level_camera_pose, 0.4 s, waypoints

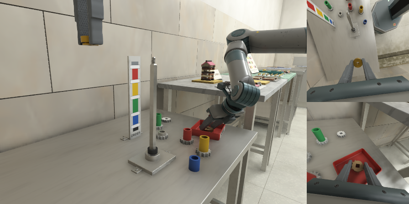R 245 294 773, -23 71 67, 94 0 33, 48. L -123 -36 377, 0 100 0, 73 0 -68, 33. Base. Camera 318, 0 23 97, 100 -1 0
R561574443477571567594500533048 L469491344500600500573500432033 B500500500

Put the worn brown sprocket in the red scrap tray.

R561573443477571567594500533058 L469491344500600500573500432001
